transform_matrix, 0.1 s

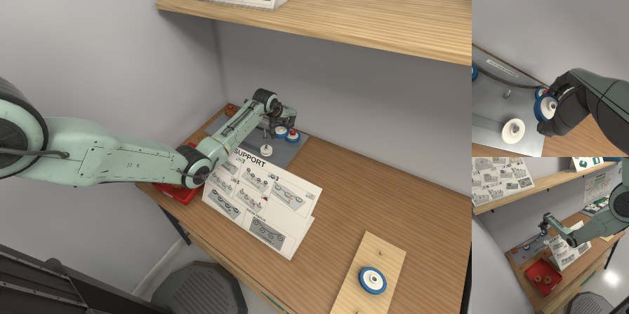R 780 -28 145, -2 0 -100, 99 -13 -2, 67, tips 19 11 149, 31 96 150, 8 97 150, -13 51 68. Base. Camera 123 -403 855, 45 47 -76, 62 -77 -10
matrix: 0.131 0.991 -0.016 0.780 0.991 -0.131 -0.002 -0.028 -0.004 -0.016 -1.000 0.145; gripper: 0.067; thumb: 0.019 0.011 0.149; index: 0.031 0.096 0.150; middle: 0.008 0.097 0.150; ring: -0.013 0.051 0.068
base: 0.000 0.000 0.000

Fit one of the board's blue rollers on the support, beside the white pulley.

matrix: 0.097 0.995 -0.007 0.796 0.995 -0.097 0.005 0.019 0.004 -0.007 -1.000 0.140; gripper: 0.052; thumb: 0.020 0.027 0.148; index: 0.030 0.089 0.150; middle: 0.008 0.089 0.149
